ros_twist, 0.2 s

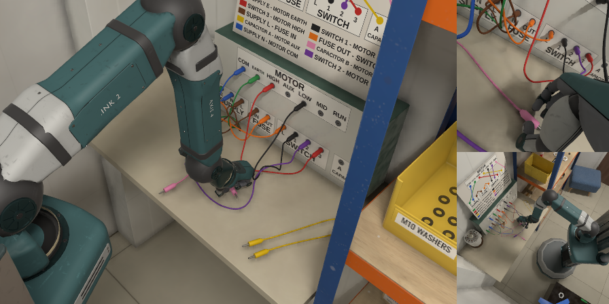R 526 -191 806, 13 16 -98, 76 -65 0, 11, tips 18 28 106, 18 65 108, 6 43 74. Base. Camera -258 -393 1717, 69 19 -70, 27 -96 1

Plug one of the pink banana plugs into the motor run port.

twist: {linear: {x: 0.004, y: -0.001, z: -0.036}, angular: {x: 0.00, y: 0.00, z: 0.00}}
gripper: {position: 0.011}
thumb: {thumb_x: 0.000, thumb_y: 0.000, thumb_z: 0.000}
index: {index_x: 0.000, index_y: 0.000, index_z: 0.000}
middle: {middle_x: 0.000, middle_y: 0.000, middle_z: 0.000}
cmd_vel: {linear: {x: 0.000, y: 0.000}, angular: {z: 0.00}}
